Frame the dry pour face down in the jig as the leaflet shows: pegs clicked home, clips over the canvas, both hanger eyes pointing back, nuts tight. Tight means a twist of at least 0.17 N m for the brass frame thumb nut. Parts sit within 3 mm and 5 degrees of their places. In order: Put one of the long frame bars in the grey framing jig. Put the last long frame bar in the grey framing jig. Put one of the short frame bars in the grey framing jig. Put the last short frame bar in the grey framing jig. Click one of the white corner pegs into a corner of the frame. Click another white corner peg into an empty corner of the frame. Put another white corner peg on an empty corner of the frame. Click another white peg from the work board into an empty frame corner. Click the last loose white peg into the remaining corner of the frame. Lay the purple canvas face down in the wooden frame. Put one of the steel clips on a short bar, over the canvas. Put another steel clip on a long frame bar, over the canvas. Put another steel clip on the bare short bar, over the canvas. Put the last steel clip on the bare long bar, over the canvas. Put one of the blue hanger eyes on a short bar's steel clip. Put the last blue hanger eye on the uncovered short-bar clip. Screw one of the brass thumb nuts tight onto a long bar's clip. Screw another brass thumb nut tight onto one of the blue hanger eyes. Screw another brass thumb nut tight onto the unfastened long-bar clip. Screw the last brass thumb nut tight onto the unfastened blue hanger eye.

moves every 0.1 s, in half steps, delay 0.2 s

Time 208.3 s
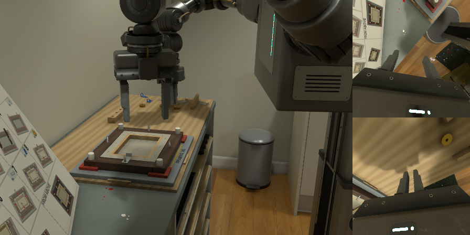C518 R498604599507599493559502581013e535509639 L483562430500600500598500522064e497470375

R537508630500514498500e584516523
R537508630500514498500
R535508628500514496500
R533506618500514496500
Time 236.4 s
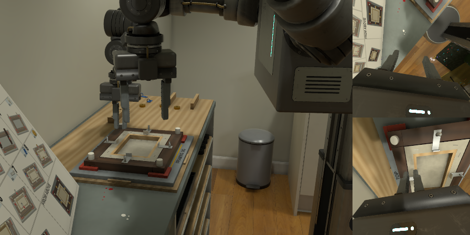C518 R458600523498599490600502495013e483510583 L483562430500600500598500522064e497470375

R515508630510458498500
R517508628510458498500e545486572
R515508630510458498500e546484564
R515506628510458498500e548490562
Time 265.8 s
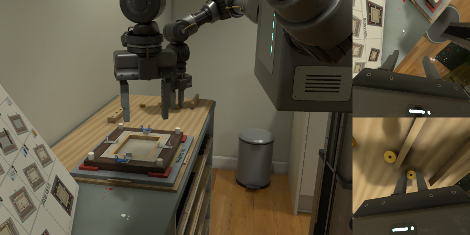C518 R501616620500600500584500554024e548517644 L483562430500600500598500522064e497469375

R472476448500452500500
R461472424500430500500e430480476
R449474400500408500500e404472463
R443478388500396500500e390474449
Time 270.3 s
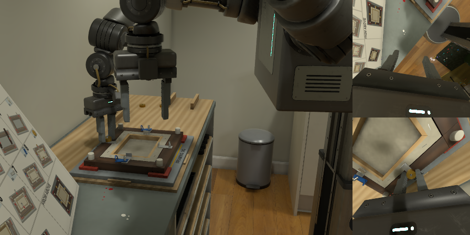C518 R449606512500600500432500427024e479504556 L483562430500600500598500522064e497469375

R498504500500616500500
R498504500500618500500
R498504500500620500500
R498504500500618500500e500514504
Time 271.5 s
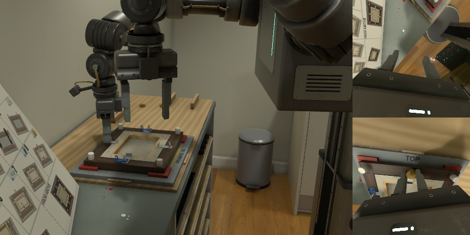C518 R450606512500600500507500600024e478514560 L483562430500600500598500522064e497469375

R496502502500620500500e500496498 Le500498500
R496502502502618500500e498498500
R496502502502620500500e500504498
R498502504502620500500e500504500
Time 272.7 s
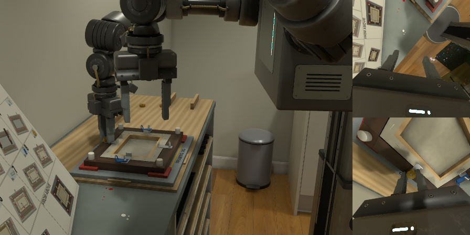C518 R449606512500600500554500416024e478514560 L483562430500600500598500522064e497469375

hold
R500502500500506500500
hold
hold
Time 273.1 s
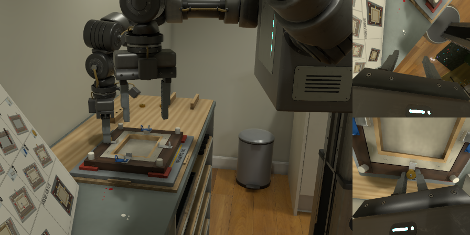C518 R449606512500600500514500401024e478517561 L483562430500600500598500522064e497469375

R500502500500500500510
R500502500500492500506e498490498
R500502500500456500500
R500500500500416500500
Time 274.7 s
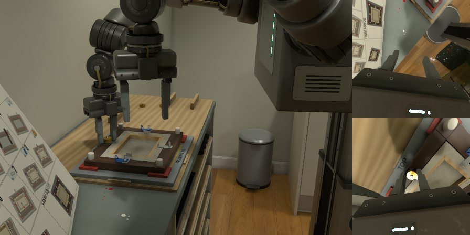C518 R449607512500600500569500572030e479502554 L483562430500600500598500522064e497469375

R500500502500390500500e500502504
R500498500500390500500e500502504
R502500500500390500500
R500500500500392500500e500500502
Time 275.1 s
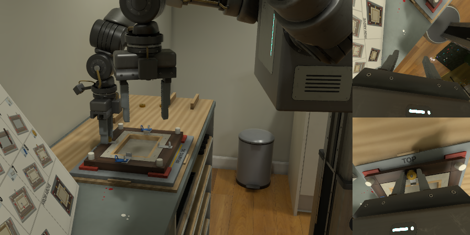C518 R449607512500600500508500600030e479502554 L483562430500600500598500522064e497469375

R500498500500392500500
R500500502500392500500e500502506
R500500500500390500500e500504504
R500500500500390500500e500502502
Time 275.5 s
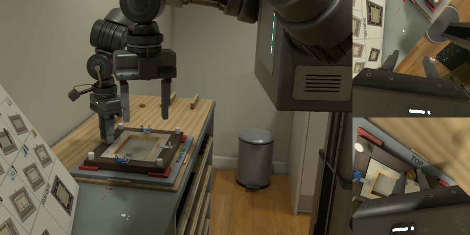C518 R449606512500600500429500571030e479501554 L483562430500600500598500522064e497469375

R500498500500390500500e500500500
R500500500500392500500e500498500
R500500500500390500500e500500502
R500500500500398500487e500500500
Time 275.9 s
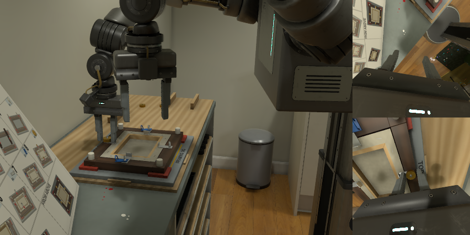C518 R449607512500600500400500500030e479502554 L483562430500600500598500522064e497469375

R500500500500434500500
hold
R500498500500496500500
R500498500500508500500
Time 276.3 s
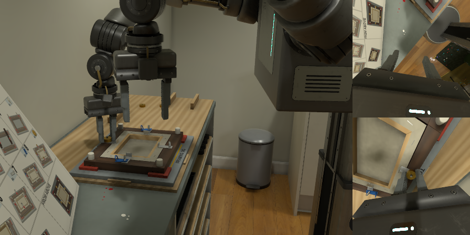C518 R449607512500600500411500454023e479502554 L483562430500600500598500522064e497469375

R500498500500544500500
R500498500500582500500
R500498500500604500500
R500500500500608500500
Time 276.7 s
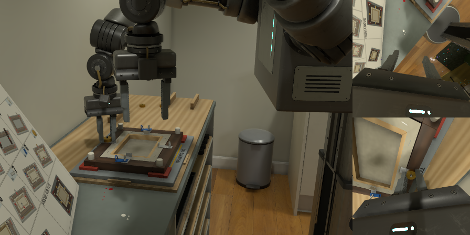C518 R449607512500600500404500472023e479502555 L483562430500600500598500522064e497469375

R500500500500610500500
R500498500500610500500
R498498500498610500500
R498498500498608500500
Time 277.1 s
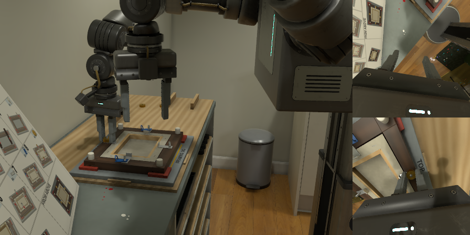C518 R449607512500600500412500547023e478508557 L483562430500600500598500522064e497469375

R498498500500610500500e498520510
R498498500500610500500e500504502
R498498500500610500500
R498498500500610500500e500496500
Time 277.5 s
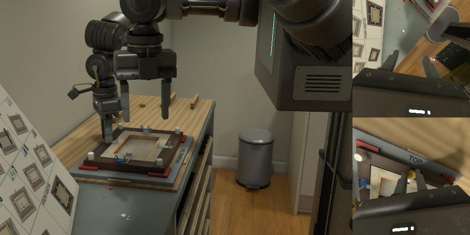C518 R449607512500600500479500598023e478514560 L483562430500600500598500522064e497469375

R500498500500610500500e500488498
R500498500500608502500
R500498500500608500500e500496502
R500498502500610500500
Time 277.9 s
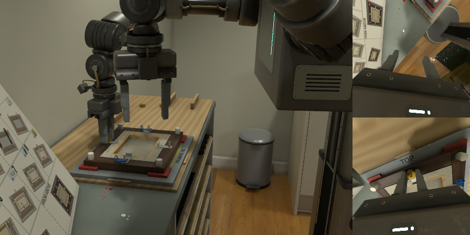C518 R449607512500600500545500589023e478513560 L483562430500600500598500522064e497469375

R500498500500610500500e500498500
R500498500500610500500e500498500
R500498500500608500500e500494498
R500498500500608500500e500498500
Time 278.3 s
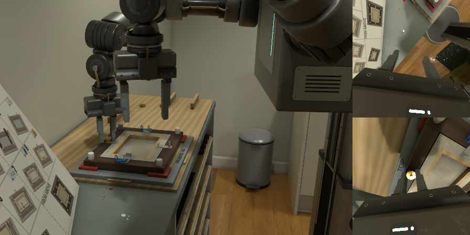C518 R449607512500600500595500532023e478514560 L483562430500600500598500522064e497469375

R500498500500610500500e500498500
R500498500500610500500e500502500
R500498500500608500500e500496498
R500498500500610500500e498500504
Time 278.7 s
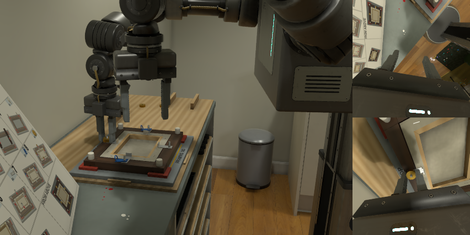C518 R449607512500600500586500448023e478514560 L483562430500600500598500522064e497469375

R500498500500610500500
R500498500500604500500e498504506
R500498500500568500500
hold
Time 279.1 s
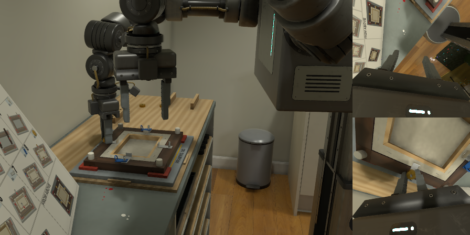C518 R449607512500600500526500403023e478515560 L483562430500600500598500522064e497469375

hold
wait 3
R502496502
hold
hold
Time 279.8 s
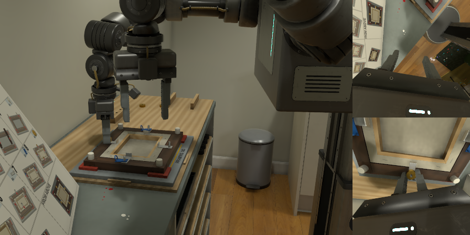C518 R449607512500600500515500401023e478515560 L483562430500600500598500522064e497469375

hold
R500498500500500500510
R500498500500500500508
hold
hold
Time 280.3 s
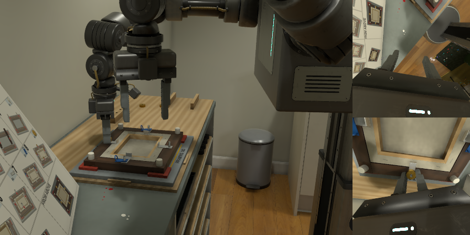C518 R449606512500600500515500401031e478514560 L483562430500600500598500522064e497469375

R500500500500478500500e500488496
R500500500500436500500
R502500500500404500500
R502500500500392500500
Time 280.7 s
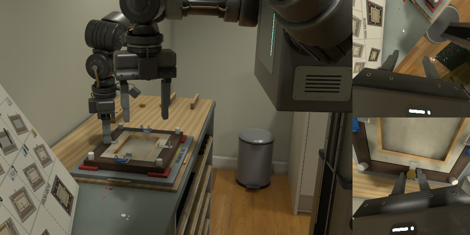C518 R449606512500600500525500403031e478514560 L483562430500600500598500522064e497469375

R500498500500390500500e502468490
R500498500500390500500
R500498502500392500500
R502500500500390500500
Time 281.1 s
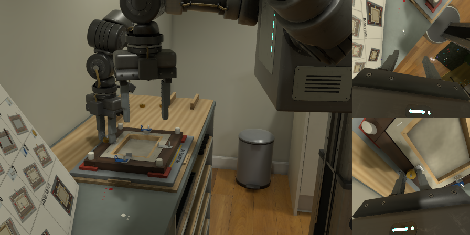C518 R449606512500600500590500456031e478507557 L483562430500600500598500522064e497469375

R502500500500390500500
R500500500500392500500
R500500502500392500500e500492492
R500500500500392500500e500496498
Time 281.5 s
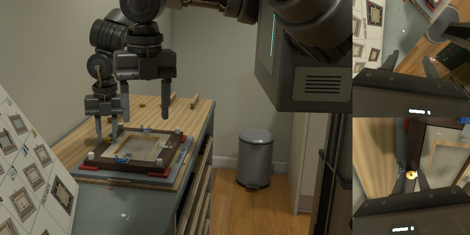C518 R449606512500600500597500522031e479504556 L483562430500600500598500522064e498469375

R500498500500390500500e500500504
R500500500500390500500
R500500500500390500500e500500500
R500498500500390500500
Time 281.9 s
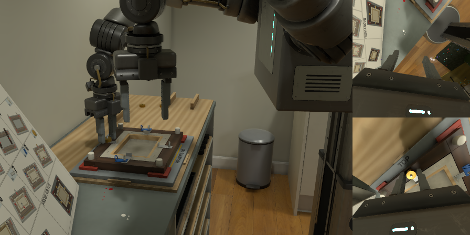C518 R449606512500600500546500589031e479502555 L483562430500600500598500522064e497469375

R500500500500392500500e500502502
R500500500500390502500e500502502
R500500502500392500500e500502504
R500498500500390500500e500500502
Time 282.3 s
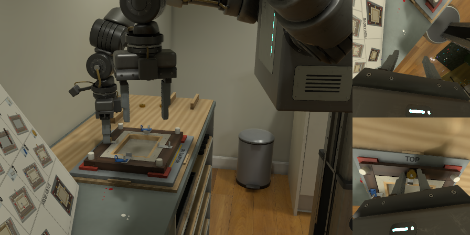C518 R449607512500600500470500596031e479502554 L483562430500600500598500522064e497469375

R500500500500390500500
R500500500500388500500e500500502
R500498500500390500500e500502504
R502500500500392500500e500502502
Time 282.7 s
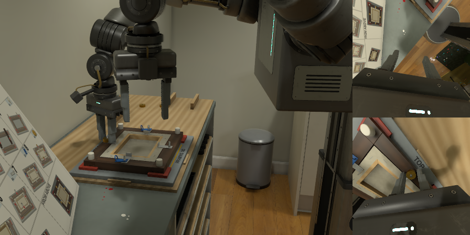C518 R449606512500600500417500555031e479502554 L483562430500600500598500522064e497469375

R500500500500390500500e500500500
R500500500500390500500e500500502
R500500500500412500487e498510504
R500500500500454500500
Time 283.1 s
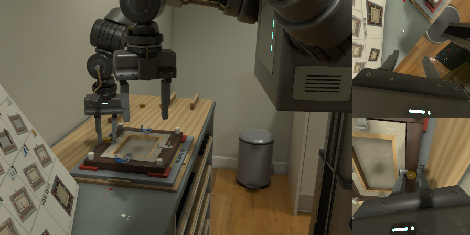C518 R449606512500600500402500481031e479502554 L483562430500600500598500522064e497469375

hold
hold
R500500502500524500500
R500500500500566500492
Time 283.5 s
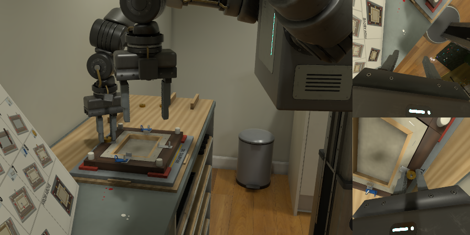C518 R449606512500600500412500453024e479503555 L483562430500600500598500522064e497469375

R500500500500598500500
R500500500500608500500
R500500502498608500500
R500500500498608500500
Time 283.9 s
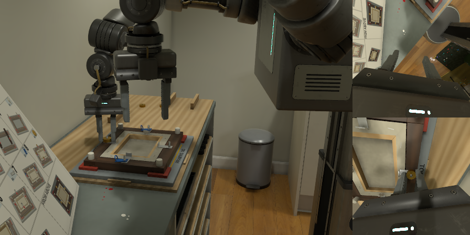C518 R449606512500600500401500510024e478507557 L483562430500600500598500522064e497469375

R500500500500610500500
R500500500500608500500
R500500500500610500500e500508502
R500500500500610500500
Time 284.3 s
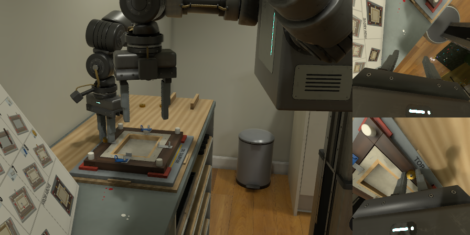C518 R449606512500600500429500570024e478512559 L483562430500600500598500522064e497469375

R500500500500610500500e500496498
R500500500500608500500
R500500500500610500500e500498498
R500500500498610500500e500498504
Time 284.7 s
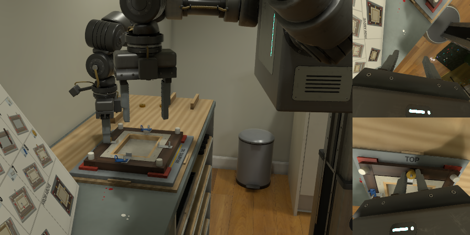C518 R449606512500600500507500600024e478513560 L483562430500600500598500522064e497469375

R500500500500610500500e500496498
R500500500500608500500e500506502
R500500500500610500500e500500500
R500500500500610500500e500500500
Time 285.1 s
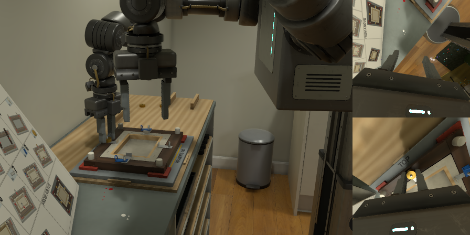C518 R449606512500600500575500566024e478514560 L483562430500600500598500522064e497469375

R500500500500610500500e500496498
R500500500500608500500e500500500
R500500500500608500500e500498500
R500500500500610500500e500504502
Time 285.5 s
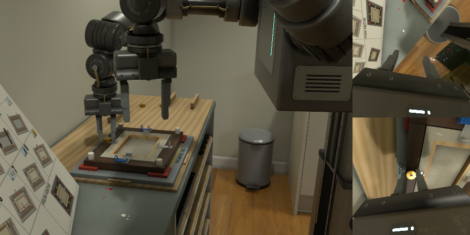C518 R449606512500600500600500494024e478513560 L483562430500600500598500522064e497469375

R500500500500610500500e500500500
R500500500500610500500e500502500
R500500500500608500500e500494498
R500500500500610500500
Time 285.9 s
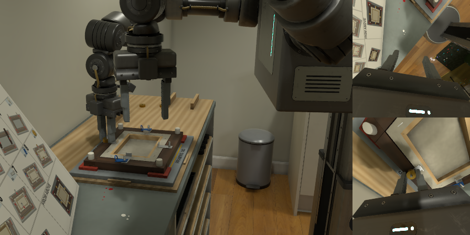C518 R449606512500600500574500433024e478514560 L483562430500600500598500522064e497469375

R500500500500588500500
R500500500500546500500
hold
hold
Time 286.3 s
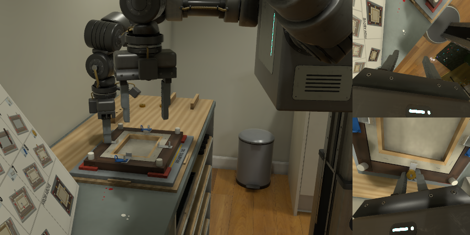C518 R449606512500600500516500401024e478515560 L483562430500600500598500522064e497469375

hold
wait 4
R498500500500500500510
R498502500500500500506
hold
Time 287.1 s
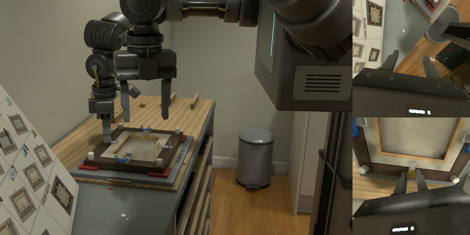C518 R449606512500600500514500401024e478515560 L483562430500600500598500522064e497469375

hold
R502498500500476500500
R502498500500436500500e500478494
R500498500500404502500
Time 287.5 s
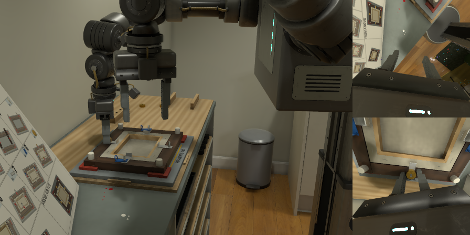C518 R449607512500600500516500401030e478516560 L483562430500600500598500522064e497469375

R500500500500392500500
R500500500500390500500
R500500502500392500500e502468492
R500500502500392500500
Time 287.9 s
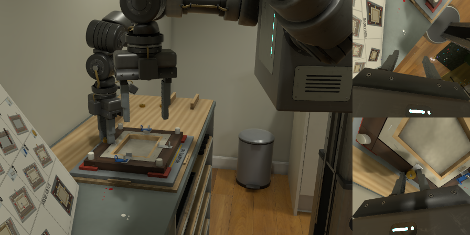C518 R449607512500600500580500440030e478510558 L483562430500600500598500522064e497469375

R500498500500390500500
R502498498500390500500
R502500500500390500500
R500500500500392500500
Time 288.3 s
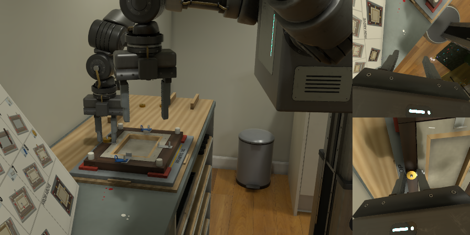C518 R449607512500600500600500503030e478506556 L483562430500600500598500522064e497469375

R500500500500390500500e500494494
R500498500500390500500
R500498502500390500500e500502504
R500500500500390500500
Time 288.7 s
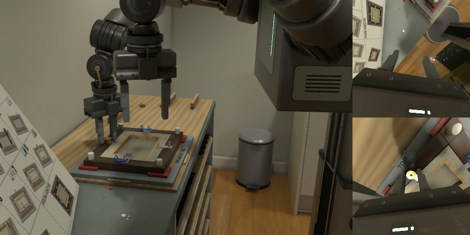C518 R449607512500600500569500572030e479502554 L483562430500600500598500522064e497469375

R500500502500392500500e500502504
R500498500500392500500e500500504
R500500500500392500500e500502504
R500500500500390500500e500502502
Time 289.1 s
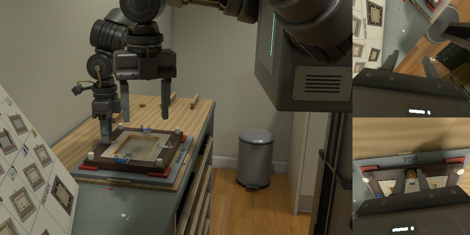C518 R449607512500600500489500599030e479502554 L483562430500600500598500522064e497469375

R500500500500390500500
R500500500500388500500e500500502
R500500500500390500500e500502504
R500500502500390500500e500502504
